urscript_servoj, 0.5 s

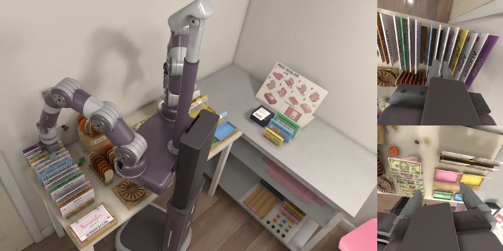R joints 58 8 8 131 0 33 -59, 207 -422 371, 0 0 -100, 1 -100 0, 94. L joints 6 39 21 96 -1 18 66, 479 232 224, 11 2 -99, 94 -33 10, 12. Torso joints 882. Base. Camera -369 819 1434, 22 -67 -71, -89 -44 13
servoj([1.0157, 0.1439, 0.1415, 2.2896, 0.0086, 0.5686, -1.0311]) # right
rq_move(0) # right
servoj([0.1006, 0.6725, 0.3671, 1.6820, -0.0242, 0.3080, 1.1584]) # left
rq_move(223) # left
set_torso([0.882])
set_base([0.000, 0.000, 0.0000])

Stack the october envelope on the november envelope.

servoj([1.0176, 0.1437, 0.1415, 2.2898, 0.0086, 0.5694, -1.0331]) # right
servoj([0.0800, 0.8168, 0.2754, 1.4849, -0.0073, 0.5550, 1.1623]) # left
set_base([0.000, 0.000, 0.0001])
